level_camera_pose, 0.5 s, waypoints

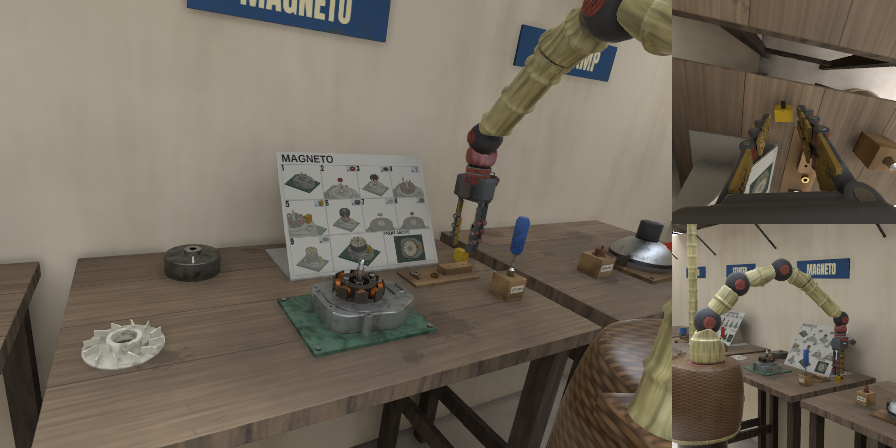R 384 345 1053, 0 100 0, 63 0 -77, 43. Base. Camera 405, 3 30 95, 100 -10 0
R596586513500600500563500423043 B500500500

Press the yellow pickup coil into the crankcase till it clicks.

R596593513500600500563500423019
